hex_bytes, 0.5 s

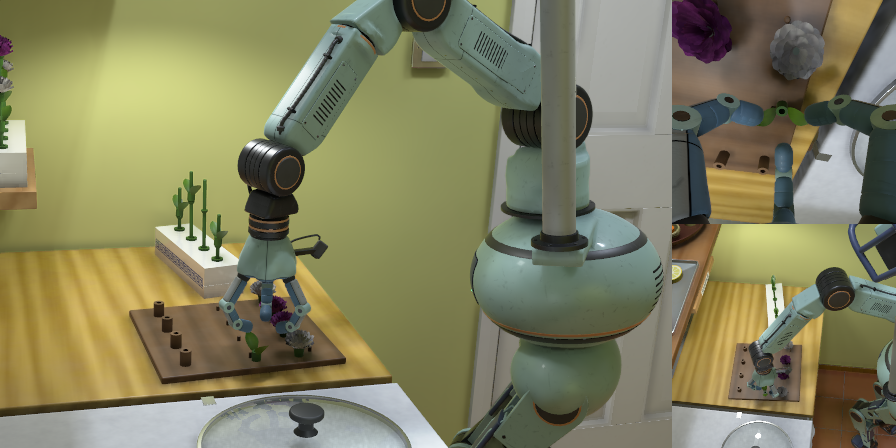R -75 598 1407, 0 100 0, 3 0 -100, 41, tips 0 -28 132, 25 14 132, -25 14 133. Base. Camera 661, 2 29 96, 100 -6 0

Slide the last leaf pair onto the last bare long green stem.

7F67FA8FE7F48187E4B60800800800800800800800800800800800800
